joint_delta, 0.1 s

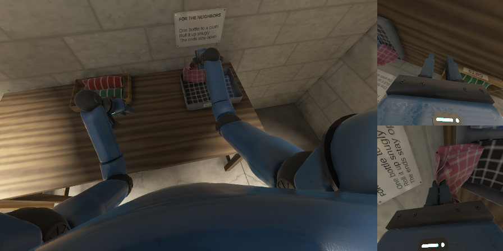R joints 1 38 72 6 -62 -97, 813 -204 196, 75 8 -65, -65 -7 -76, 8. L joints 6 15 119 17 -111 7, 545 201 177, 37 -24 -90, 0 97 -26, 30. Torso joints 682. Base. Camera 95 -13 770, 47 -9 -88, -19 -98 0

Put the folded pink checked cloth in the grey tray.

R497477510490509513498 L500500500500500500500 B500500500
